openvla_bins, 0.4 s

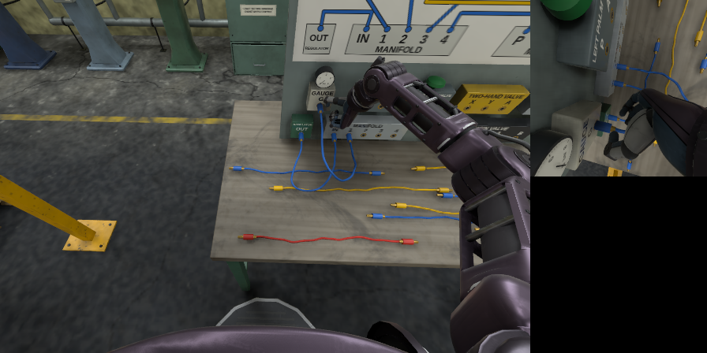R 174 -186 661, -67 -23 70, 46 61 64, 18, tips 14 18 90, 14 61 91, 6 37 63, -8 34 56, -18 33 52. Base. Head 2 56. Camera 1446, 0 -56 -83

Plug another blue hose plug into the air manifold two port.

122 142 89 152 125 82 56 128 128 128 128 128 128 128 128 128 128 128 128 128 128 128 128 128 128 128 128
